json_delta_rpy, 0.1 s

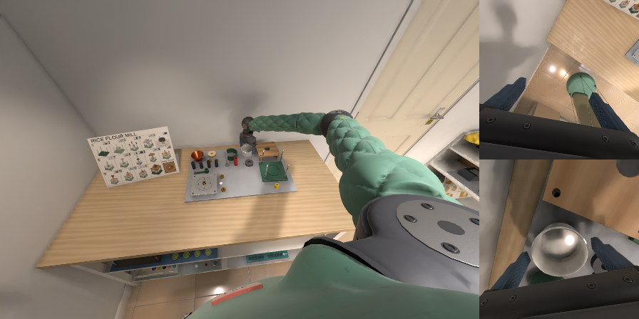R 888 -468 54, 0 0 -100, -95 -31 0, 106. L 589 557 633, 0 0 -100, 0 -100 0, 110. Base. Head -26 45. Camera 137 -35 811, 63 -31 -71, -44 -90 0

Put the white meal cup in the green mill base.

{"right": {"position": {"x": -0.1, "y": -0.1, "z": 0.7}, "grip": 0.60}}
